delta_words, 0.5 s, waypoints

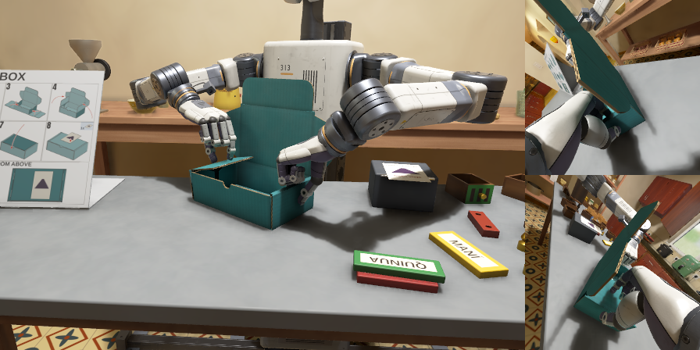R -90 203 774, 22 96 -18, 73 -28 -62, 25, tips 15 17 125, 15 71 125, 6 44 74, -10 40 66, -21 39 59. L 68 246 632, -12 99 8, 78 14 -61, 0, tips 16 -38 123, 16 -55 124, 6 -45 61, -10 -43 56, -22 -42 51. Base. Camera 287, 0 31 95, 100 -1 0

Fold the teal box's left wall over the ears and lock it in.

R right 4 down 18 near 6 tipnear 3 tipright 4 close 7t500507499i499499500m500500500r500500500l499500500 L right 1 down 15 tipaway 1 tipright 1t505464480i507533479m500500502r500500500l500500500
